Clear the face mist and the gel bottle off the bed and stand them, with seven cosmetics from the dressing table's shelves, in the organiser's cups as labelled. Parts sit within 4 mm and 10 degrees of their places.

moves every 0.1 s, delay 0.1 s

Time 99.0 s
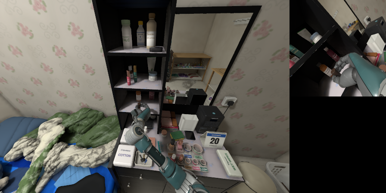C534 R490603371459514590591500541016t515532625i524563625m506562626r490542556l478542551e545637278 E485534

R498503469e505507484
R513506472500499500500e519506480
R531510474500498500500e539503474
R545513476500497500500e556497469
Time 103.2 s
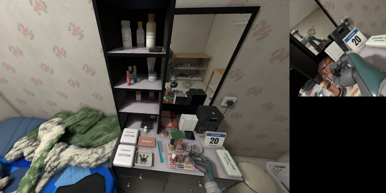C534 R568656319441521578579499561016t515532625i523563625m506562625r490543556l478542551e560625190 E485534

R499505500
R500505500
R500506500
R499506500
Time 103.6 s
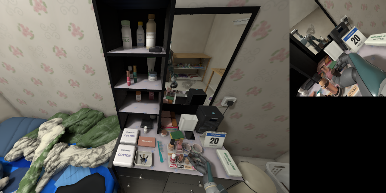C534 R568658319441521578579499561016t515532625i523563625m506562625r490543556l478542551e559626191 E485534

hold
R500499500t498513496m500491496
hold
R499500501
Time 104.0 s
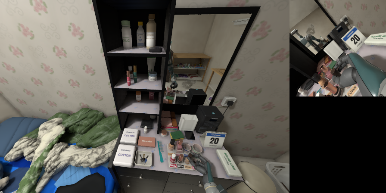C534 R569659319441521578579499561016t515531625i524563625m506562625r490543556l478542551e558626192 E485534

hold
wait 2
Rt499507498i500497499m500496498
Rt501500500i500500501m500499500
Rt500499500i500501500m500501500
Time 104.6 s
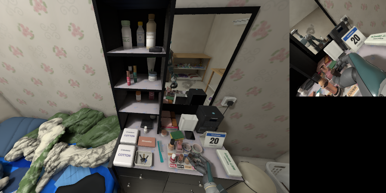C534 R568659319441521578579499561017t515531625i524563625m506562625r490543556l478542551e558626192 E485534

Rt500499500i500502500m500502500
Rt499498500i500503500m500503500
Rt499498500i500503500m500503500
Rt499492499i500507500m500507500r500498504l500499501
Rt500494499l500498505
